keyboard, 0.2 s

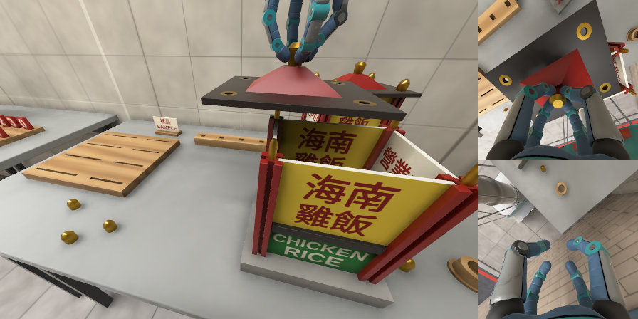R 436 -15 -2, 0 100 0, 98 0 -18, 37, tips 0 -25 123, 25 0 124, 0 25 123, -25 0 123. L 77 5 252, 0 100 -1, 100 0 3, 14, tips 0 13 122, 14 0 122, 0 -15 122, -14 0 122. Base. Head 15 35. Camera 308, 0 57 82, 100 0 0

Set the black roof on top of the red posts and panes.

L> d3 s6 x14
